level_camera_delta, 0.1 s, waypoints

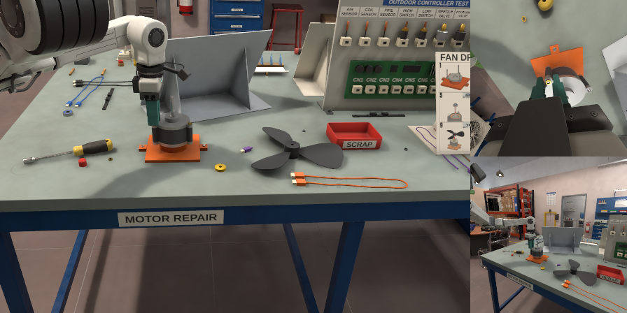R -198 489 1015, 0 100 0, -4 0 100, 19. Base. Camera 1479, 2 51 86, 100 -4 0

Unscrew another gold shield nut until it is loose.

R500500500501530499500 B500500500
